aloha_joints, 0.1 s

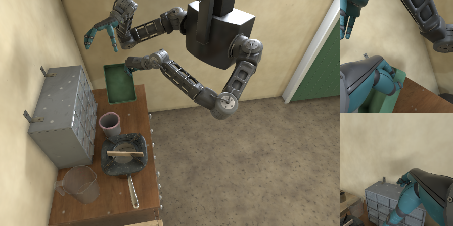R joints 65 33 -26 118 33 -97 74, 583 -172 440, 50 42 -76, 84 -44 31, 96, tips 15 -12 123, 21 106 124, 4 106 125, -13 107 122. L joints 71 20 -67 108 62 -52 31, 461 -165 253, 1 -43 -90, -52 77 -37, 0, tips 22 -44 123, 21 -55 126, 4 -47 124, -11 -40 118. Torso joints 449. Base. Camera 951 626 958, -46 -47 -75, -72 70 0
[1.246, 0.345, -1.175, 1.881, 1.081, -0.905, 0.542, 0.00, 0.022, -0.044, 0.123, 0.021, -0.055, 0.126, 0.004, -0.047, 0.124, -0.011, -0.040, 0.118, 1.126, 0.580, -0.452, 2.060, 0.578, -1.701, 1.288, 1.00, 0.015, -0.012, 0.123, 0.021, 0.106, 0.124, 0.004, 0.106, 0.125, -0.013, 0.107, 0.122, 0.449, 0.000, 0.000, 0.000]

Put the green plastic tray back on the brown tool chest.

[1.286, 0.238, -1.275, 1.881, 0.930, -1.007, 0.601, 0.00, 0.012, -0.079, 0.101, 0.018, -0.023, 0.107, 0.005, -0.042, 0.121, -0.010, -0.037, 0.116, 1.126, 0.580, -0.451, 2.060, 0.579, -1.701, 1.288, 1.00, 0.015, -0.012, 0.123, 0.021, 0.106, 0.124, 0.004, 0.106, 0.125, -0.013, 0.107, 0.122, 0.449, 0.000, 0.000, 0.000]
